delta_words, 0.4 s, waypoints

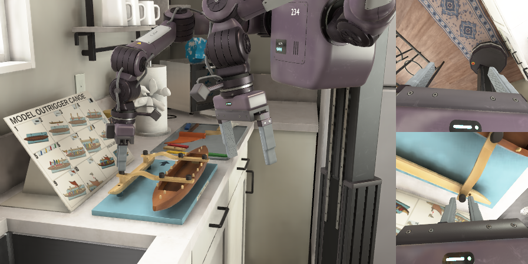R -212 387 1159, -9 100 -2, 28 1 -96, 24. L 100 254 821, 21 98 -5, -52 16 84, 110. Base. Camera 487, 0 25 97, 100 0 0

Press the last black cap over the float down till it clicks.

R up 3 near 1 tipaway 1 tipright 5 close 24 L right 0
